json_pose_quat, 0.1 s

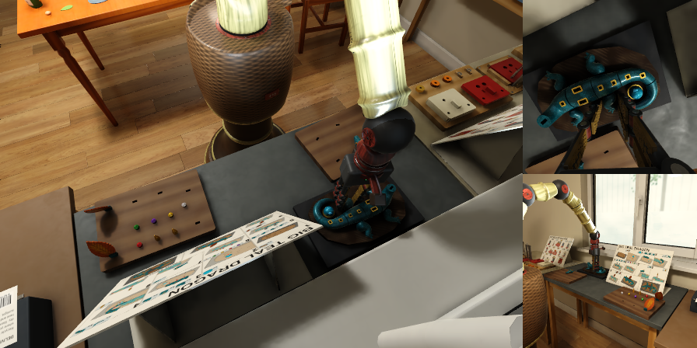R 674 -93 52, 0 1 -100, -48 -88 -1, 33. Camera 806 -441 694, -43 27 -86, 56 83 -2
{"arm": {"position": [0.674, -0.093, 0.052], "rotation": [0.006, -0.969, 0.248, 0.000], "gripper": 0.033}}

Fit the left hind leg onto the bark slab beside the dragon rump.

{"arm": {"position": [0.671, -0.097, 0.080], "rotation": [0.006, -0.968, 0.249, 0.000]}}
